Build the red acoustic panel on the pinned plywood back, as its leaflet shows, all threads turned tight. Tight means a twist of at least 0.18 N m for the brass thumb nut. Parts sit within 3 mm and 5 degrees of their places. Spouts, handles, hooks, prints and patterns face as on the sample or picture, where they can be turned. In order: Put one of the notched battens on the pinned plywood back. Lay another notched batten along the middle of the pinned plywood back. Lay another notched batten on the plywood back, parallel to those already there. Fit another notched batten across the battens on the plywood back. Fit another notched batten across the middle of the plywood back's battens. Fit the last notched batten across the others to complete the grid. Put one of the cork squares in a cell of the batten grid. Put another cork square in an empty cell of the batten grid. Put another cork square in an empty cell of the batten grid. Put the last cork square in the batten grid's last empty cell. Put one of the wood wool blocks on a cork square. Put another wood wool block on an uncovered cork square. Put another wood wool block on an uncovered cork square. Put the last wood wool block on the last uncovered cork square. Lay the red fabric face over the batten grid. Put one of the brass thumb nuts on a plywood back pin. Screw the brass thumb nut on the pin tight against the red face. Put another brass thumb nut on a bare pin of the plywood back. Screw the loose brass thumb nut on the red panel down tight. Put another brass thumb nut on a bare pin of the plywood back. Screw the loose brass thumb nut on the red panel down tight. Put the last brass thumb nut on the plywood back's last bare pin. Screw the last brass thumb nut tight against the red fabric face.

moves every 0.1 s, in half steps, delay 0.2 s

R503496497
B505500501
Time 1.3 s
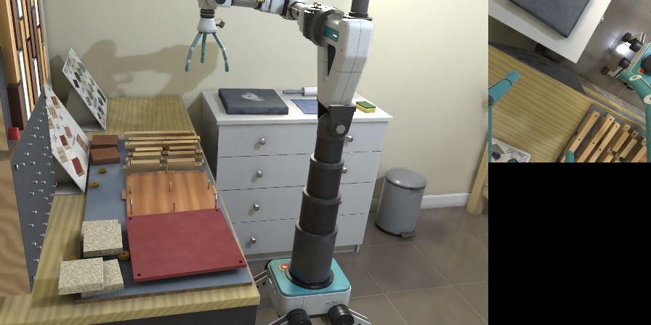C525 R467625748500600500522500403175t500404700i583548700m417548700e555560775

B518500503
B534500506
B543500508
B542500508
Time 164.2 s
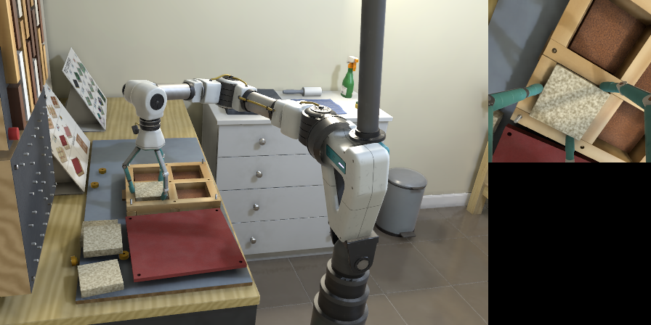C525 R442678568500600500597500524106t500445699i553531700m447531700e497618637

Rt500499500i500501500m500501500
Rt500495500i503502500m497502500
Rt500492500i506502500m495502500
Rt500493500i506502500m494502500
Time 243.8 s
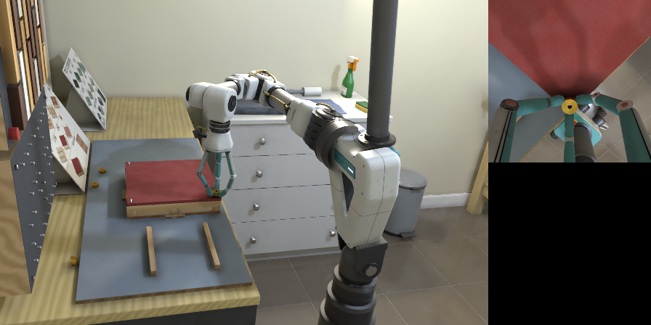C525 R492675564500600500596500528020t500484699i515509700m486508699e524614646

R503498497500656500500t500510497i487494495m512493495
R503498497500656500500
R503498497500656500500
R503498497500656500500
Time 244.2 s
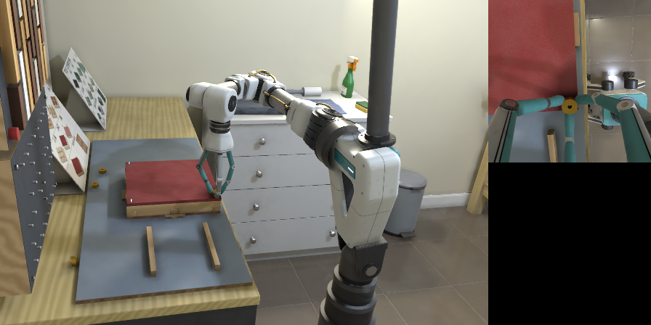C525 R492675565500600500585500448020t500484699i515508700m486508699e524613646

R502498499500656500500
R502498499500650500500t500507498i490496497m509494497e507500505
R502498499500612500500t500502499i497499499m503498499
Rt500499500i501500500m499500500
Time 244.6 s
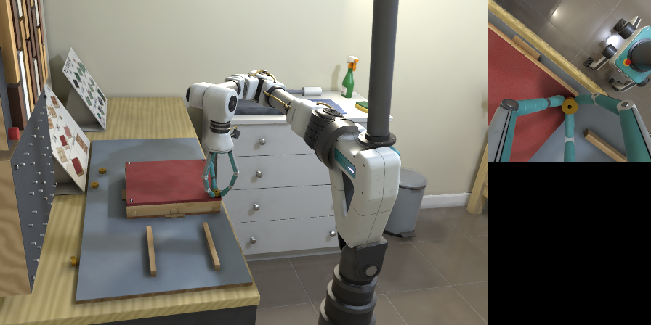C525 R492675565500600500520500402020t500484699i515508699m486508699e523614646

Rt500499500i501500500m499500500
R503498497500510500500t500498500i501501500m498500500
Rt500498500i501502500m498501500
Rt500497500i502502500m498501500
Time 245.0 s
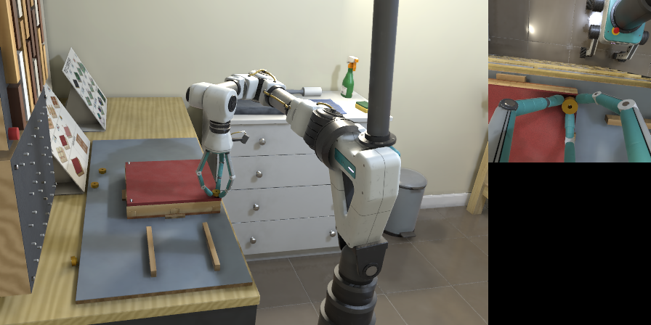C525 R492675565500600500482500402024t500482699i517509700m484509699e523613646

hold
R502496499500492500500t500497500i502501500m498501500
R502496499500454500500m498501500
R502496499500410500500t500498500m498501500
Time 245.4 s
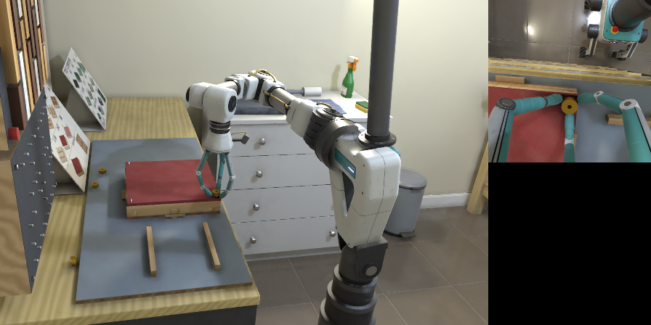C525 R492675564500600500481500402029t500479699i519511700m482510700e523613646

R502498499500374500500m499501500
R503498497500356500500
R503498497500348500500e508500506
R503498497500346500500
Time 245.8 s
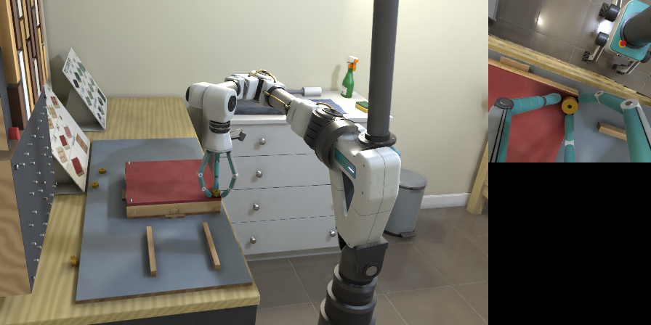C525 R492675564500600500526500403033t500477699i520511700m480511700e523614646

R502496499500344500500
R502498499500344500500
R502498499500344500500
R503498497498344501500
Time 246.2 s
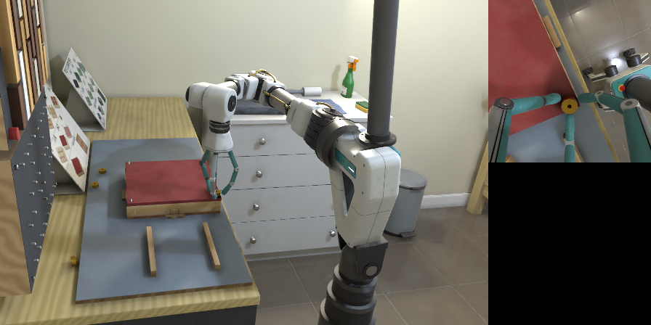C525 R492675564500600500588500453033t500477699i520511700m480512700e523614646

R503496497498344501500e509500505
R504498499498344501500
R502498499500344500500
R502498499500344500500
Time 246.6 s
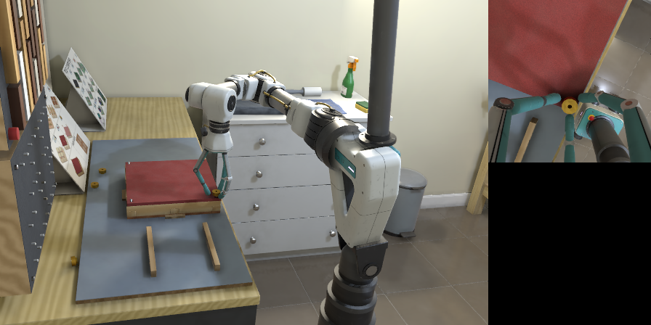C525 R492675564500600500595500533033t500477699i520511700m480512700e523614646

R502498499500344500500
R502496499498344501500
R504498499498344501500e508498506
R503498497498344501500
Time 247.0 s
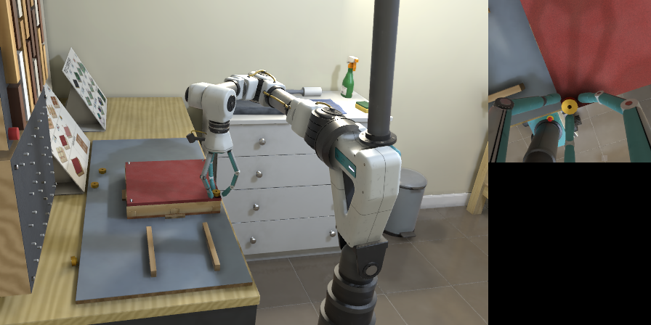C525 R492675564501600500540500592033t500477699i520511700m480512700e523614646

R503498497500344500500
R503496497500344500500
R503496497500344500500
R502498499500344500500
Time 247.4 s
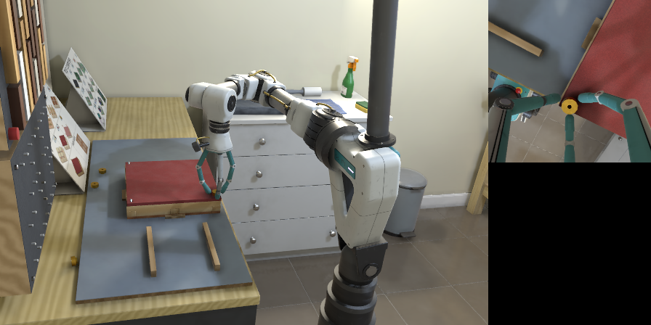C525 R492675564501600500460500592033t500477699i520511700m480512700e523614646

R502498499500344500500
R502498499500344500500e507500505
R503498497500344500500
R503496497500344500500
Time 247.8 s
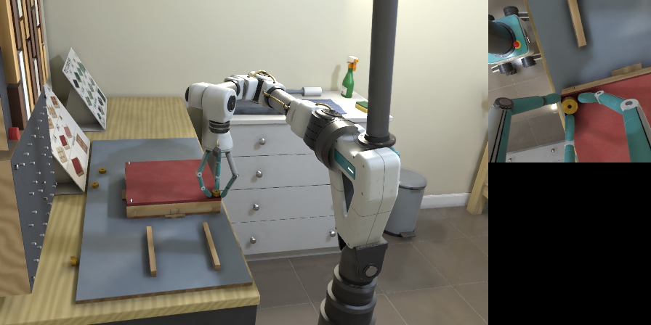C525 R492675565501600500405501533033t500477699i520511700m480512700e523614646

R503498497500344500500
R502498499500352500500
R502498499500390500500
hold
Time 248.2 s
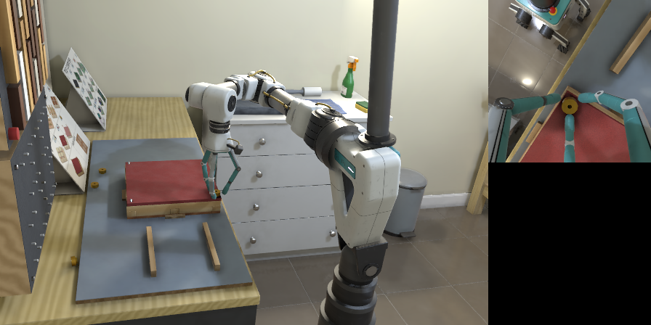C525 R492675564500600500412500453033t500477699i520511700m480512700e523614646

hold
R503498497500490500500
hold
hold
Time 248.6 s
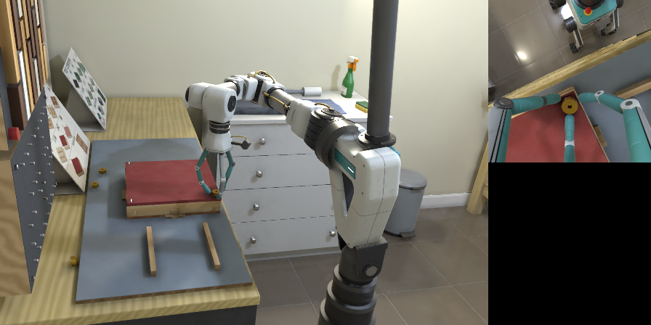C525 R492675565500600500435500424033t500477699i520511700m480512700e523615646

hold
R502496499t500502500i497498500m503498500
Rt500504500i495497500m505497500
Rt500504500i495497500
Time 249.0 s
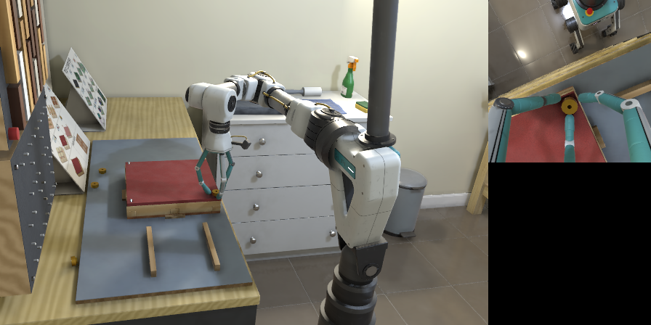C525 R492675564500600500436500423032t500477699i519511700m481511700e523615646

Rt500504500i495497500m505497500
Rt500504500i499499499m505497500
Rt500501500m501500499
Rt500504498i491495497m507496497
Rt500509497i485492495m512493495
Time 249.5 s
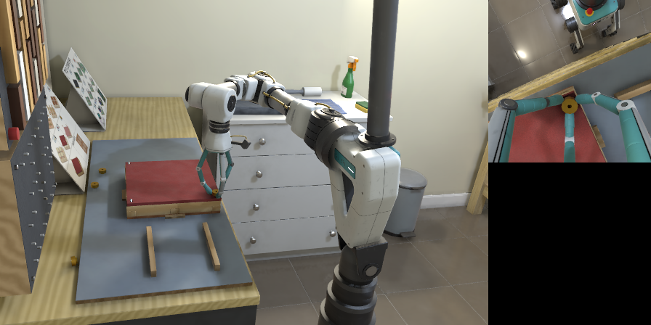C525 R492675565500600500436500423022t500482699i515508700m485509699e523615646

R503498497500508500500m513492495
R502498499500546500500
R502498499501590502500t500509497i486493495m513493495e507496505
R502498499501626502500m513492495
R502498499501644502500i484494495
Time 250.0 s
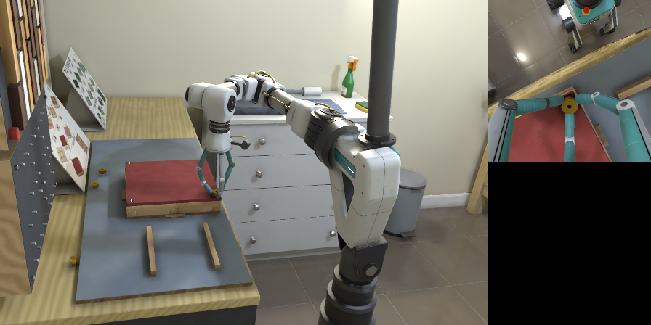C525 R492675564501600500423501436020t500483699i515507699m487509699e523615646

R502498499500652500500m513491495
R502498499500654500500t500509497i483494495
R502498499500656500500t500510497m514490495
R502498499500656500500i483495494e509496508
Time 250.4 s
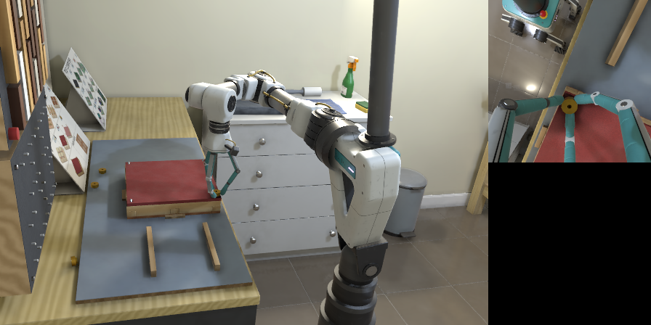C525 R492675564501600500400501508020t500483699i514507699m486508699e523614646

R502498499501656502500m515490494
R502498499501656502500t500511497i482494494
R504498499501656502500m516490494
R504498499500656500500
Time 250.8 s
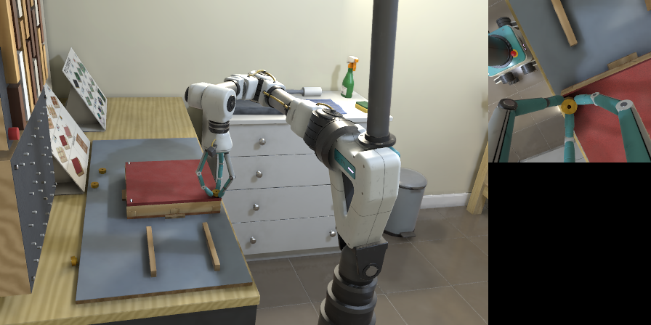C525 R492675564500600500438500578020t500483699i514507699m486508699e523614646

R504498499500656500500m517490493
R503498497500656500500t500512496i481493493
R503498497500656500500m517489493
R503498497500656500500e508500504
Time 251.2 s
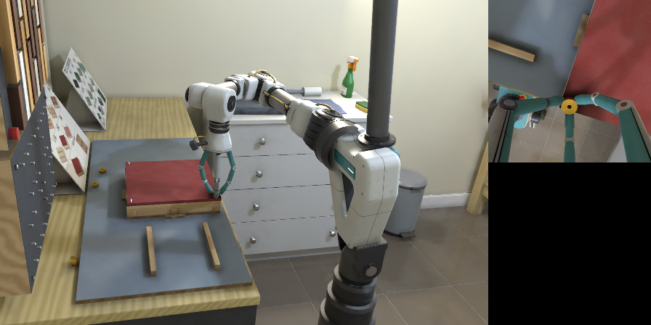C525 R492675565500600500516500599020t500483699i514507699m486508699e523614646

R503498497500656500500
R503498497500656500500
R503498497501656502500
R503498497501656502500
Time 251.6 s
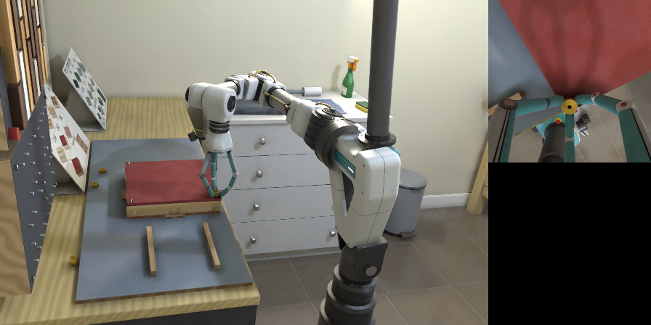C525 R492675565500600499583500556019t500484698i514507699m486508699e524614646

R503498497500656500500e505496503
R503498497500656500500
R502498499500658500500
R502498499500658500500i480494493m518488493
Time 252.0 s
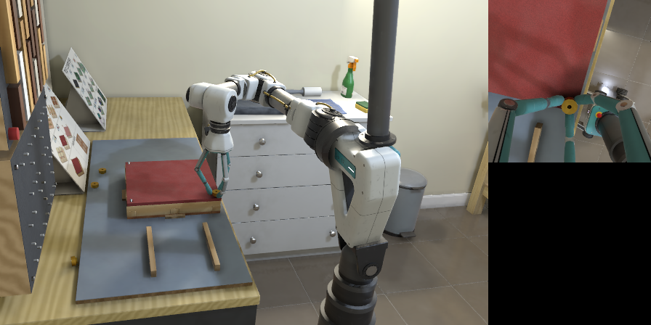C525 R492675565500600500597500477019t500484698i514507699m486508699e524613646

R500498497500656500500
R500498497500656500500
R500498497500656500500
R500498497500648500500t500509498i485495495m513491495e505498503
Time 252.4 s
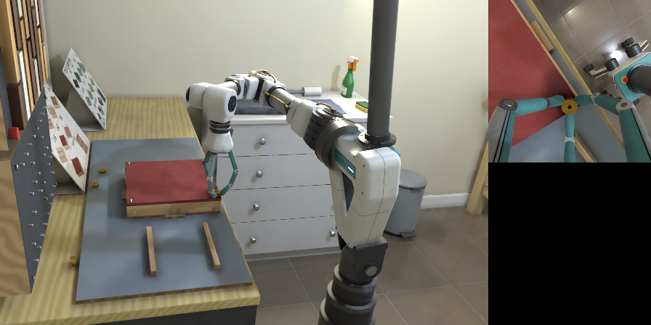C525 R492675565500600500549500413019t500484698i514508699m486508699e523614646

R500498497500610500500t500503499i495498498m504497498
R502498499501566502500t500499500i500501500m499500500
Rt500499500i501501500m499501500
Rt500499500m498501500
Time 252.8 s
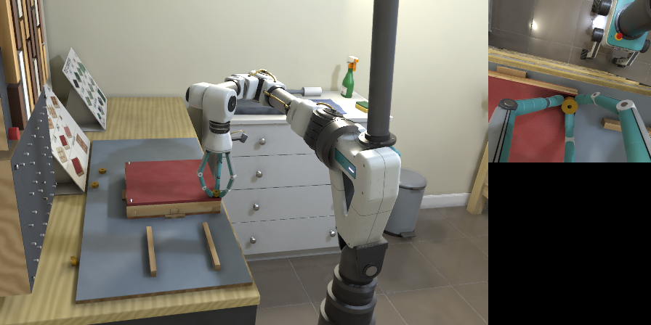C525 R492675564500600500486500401022t500482699i515508700m486509699e523613646

Rt500498500i501502500m498501500
hold
Rt500500499
R503498497500492500500t500499500i501501500m498501500
R503498497500454500500i503502500m497501500
